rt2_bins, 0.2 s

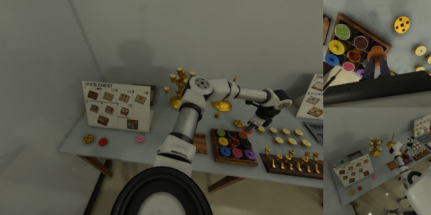R 602 -480 127, 0 1 -100, 61 -79 -1, 14. Base. Head 0 48. Camera 249 0 696, 67 0 -74, 0 -100 0

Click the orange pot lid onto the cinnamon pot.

0 126 127 119 128 128 128 255 128 128 128 128 128
